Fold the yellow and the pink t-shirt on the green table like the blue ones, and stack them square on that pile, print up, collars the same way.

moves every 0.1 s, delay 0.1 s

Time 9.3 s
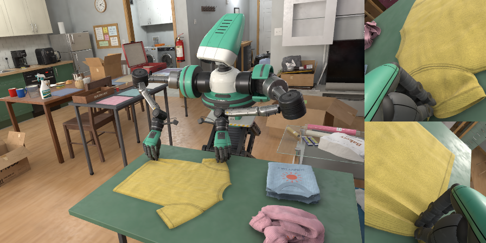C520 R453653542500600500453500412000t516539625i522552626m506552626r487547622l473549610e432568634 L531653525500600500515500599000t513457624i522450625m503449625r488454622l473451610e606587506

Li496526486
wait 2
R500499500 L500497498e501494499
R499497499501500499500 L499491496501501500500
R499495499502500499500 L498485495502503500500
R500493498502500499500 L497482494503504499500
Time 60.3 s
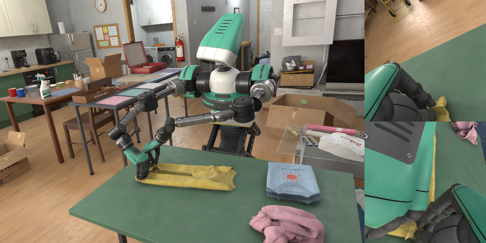C520 R446648499500600500584501446000t516536625i522551626m504550626r487547622l472549610e445590588 L453647525498600500599502483001t514465626i521451625m503448625r488453622l473451609e562590518

R512477498500501500500e497490502 L513478497501500502500
R514478496 L514478496500500503500
R514481496501501501500 L514481496500500503500
R512485497 L512485496
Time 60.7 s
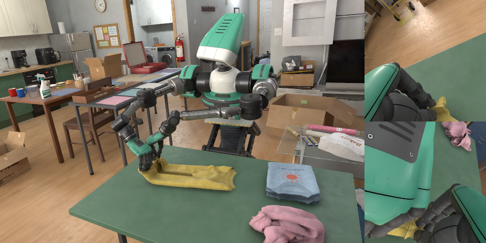C520 R451639497499600500583501445000t516536625i522551626m504550626r487547622l472549610e445586589 L458638523494600500598506483001t514465626i521451625m504448626r488453622l473451609e569587513

R509490498 L509490498501501501500
hold
R501498500 L501499500
hold
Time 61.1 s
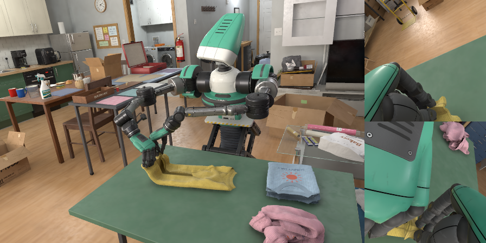C520 R454635497498600501583502444000t516536625i522551626m504550626r487547622l472549610e445585589 L461635522493600501598507482001t514465626i521451625m504448626r488453622l473451609e572586512

hold
hold
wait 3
R505493499 L505493499500500501500
R511486497501500501500 L512487497500500502500
